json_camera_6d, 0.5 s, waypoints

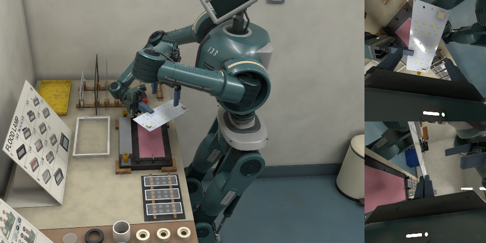R -129 -38 1678, 73 47 -50, 10 -80 -60, 1. L -67 -97 1622, -7 81 59, 74 43 -51, 108. Base. Camera 1124, 7 -80 -59
{"right": {"position": [-0.129, -0.038, 1.678], "rotation": [0.678, -0.383, 0.627, 0.102, -0.796, -0.596], "gripper": 0.001}, "left": {"position": [-0.067, -0.097, 1.622], "rotation": [0.669, -0.398, 0.628, 0.740, 0.435, -0.513], "gripper": 0.108}, "base": [0.000, 0.000, 0.000]}

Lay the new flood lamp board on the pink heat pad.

{"right": {"position": [-0.128, -0.034, 1.674], "rotation": [0.683, -0.391, 0.617, 0.077, -0.802, -0.592], "gripper": 0.000}, "left": {"position": [-0.067, -0.094, 1.624], "rotation": [0.669, -0.402, 0.625, 0.740, 0.440, -0.509], "gripper": 0.108}, "base": [0.000, 0.000, 0.000]}
